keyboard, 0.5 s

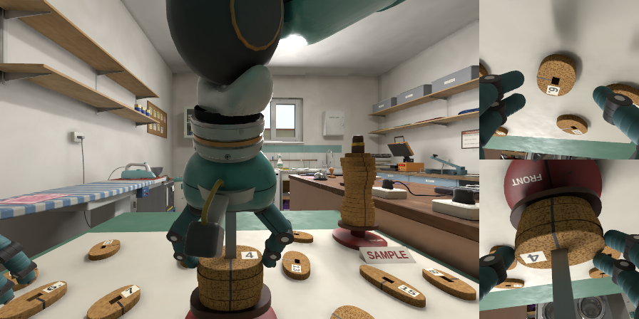R -11 120 218, -1 89 46, -100 -5 8, 75, tips 0 -49 145, 12 48 146, -12 39 146. L -332 163 226, 17 90 41, -98 10 19, 62, tips 0 40 145, 12 -39 147, -12 -39 147. Base. Head -1 0. Camera 234, 0 0 100, 100 0 0

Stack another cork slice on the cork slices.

R> z19 thumb 0 -6 0 index 0 7 0 middle 0 17 0
